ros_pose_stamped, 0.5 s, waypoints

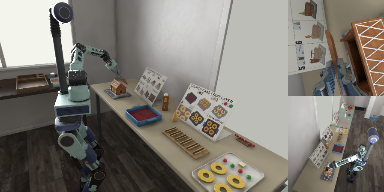R 415 544 189, 57 -21 -79, -82 -22 -53, 7. Base. Camera 111 -1244 731, 28 88 -38, 96 -29 3
pose: {position: {x: 0.4150, y: 0.5445, z: 0.1887}, orientation: {x: -0.722, y: 0.613, z: -0.301, w: 0.110}}
gripper: {position: 0.0070}
base: {forward: 0.0000, left: 0.0000, turn_left: 0.000}

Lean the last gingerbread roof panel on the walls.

pose: {position: {x: 0.4128, y: 0.5422, z: 0.1853}, orientation: {x: -0.723, y: 0.613, z: -0.300, w: 0.110}}
gripper: {position: 0.0001}
base: {forward: -0.0002, left: 0.0010, turn_left: 0.000}
